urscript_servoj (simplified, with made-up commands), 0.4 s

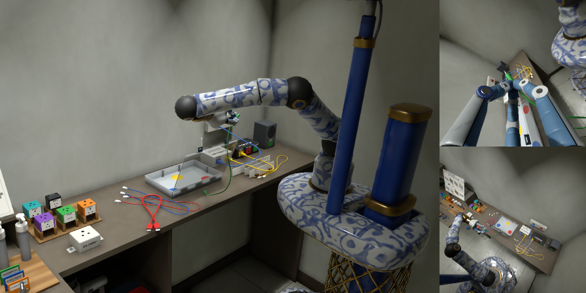R joints -96 48 -49 74 -24 115 -71, 314 281 1158, 20 -93 -32, -25 26 -93, 0, tips 0 -6 148, 7 4 148, -6 4 148. Torso joints 531. Base. Camera -658 1169 1556, 71 -61 -36, -64 -77 5
servoj([-1.6729, 0.8300, -0.8528, 1.2949, -0.4248, 2.0092, -1.2476])
rq_move(255)
set_thumb([0.000, -0.006, 0.148])
set_index([0.007, 0.004, 0.148])
set_middle([-0.006, 0.004, 0.148])
set_torso([0.531])
set_base([0.000, 0.000, 0.0000])

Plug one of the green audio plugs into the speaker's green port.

servoj([-1.7792, 1.1897, -1.6233, 1.2363, -0.2257, 2.0093, -1.8762])
rq_move(254)
set_thumb([0.000, 0.000, 0.145])
set_index([-0.001, 0.000, 0.144])
set_middle([0.002, -0.001, 0.144])
set_base([0.000, 0.000, -0.0002])
